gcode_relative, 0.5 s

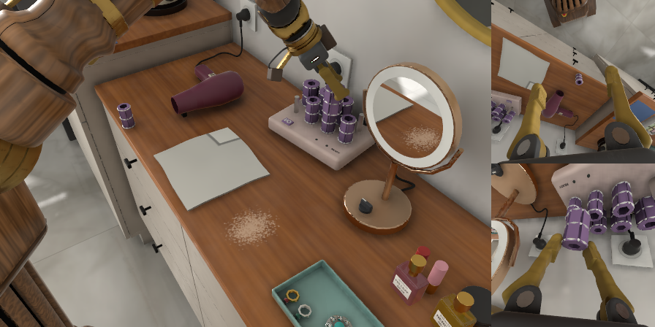R 546 -564 181, 18 -55 -81, 95 31 0, 37. L 427 -51 267, 0 0 -100, 0 100 0, 100. Camera -177 -562 622, 71 19 -68, 23 -97 -4

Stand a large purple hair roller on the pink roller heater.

T1 G91 G1 X26.3 Y-31.4 Z-4.5 A0.1 B0.3 C-1.3 S0.0
